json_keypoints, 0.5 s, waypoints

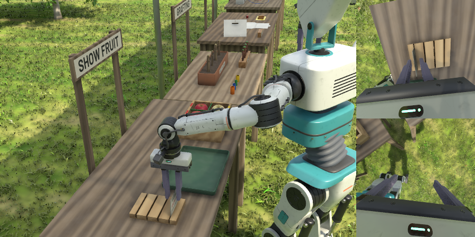R 377 -341 326, 0 0 -100, 0 -100 0, 128. L 88 689 80, 0 0 -100, 78 62 0, 28. Base. Camera -846 1275 926, 74 -50 -45, -57 -82 -4
{"right": {"points": [376.7, -340.8, 446.2, 376.7, -266.8, 326.2, 376.7, -414.8, 326.2]}, "left": {"points": [88.3, 688.6, 199.7, 107.0, 703.9, 79.7, 69.1, 673.7, 79.7]}, "base": [0.0, 0.0, 0.000]}

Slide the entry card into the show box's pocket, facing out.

{"left": {"points": [88.7, 688.5, 199.7, 96.4, 695.1, 79.7, 80.4, 682.3, 79.7]}}
